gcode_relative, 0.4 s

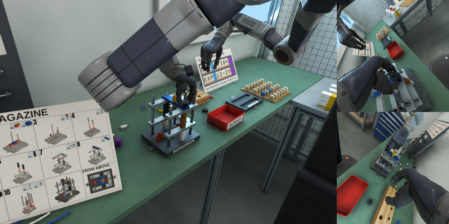R 457 -272 253, 0 1 -100, 2 100 1, 43, tips 15 18 124, 23 75 125, 6 76 125, -10 40 66, -22 39 59. L 371 -7 200, 0 1 -100, 5 100 1, 24, tips 15 -28 124, 24 -67 126, 6 -66 125, -11 -43 56, -22 -42 51. Base. Camera -118 569 608, 60 -61 -52, -69 -72 5

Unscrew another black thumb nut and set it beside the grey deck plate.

T2 G91 G1 X-0.4 Y0.2 Z-0.4 A-0.1 B-0.2 C41.6 S9.8
T2 M100 (thumb) 1.1 0.9 -0.2
T2 M100 (index) 0.7 -0.3 -0.3
T2 M100 (ring) 0.2 1.4 4.4
T2 M100 (little) 0.2 1.4 2.9
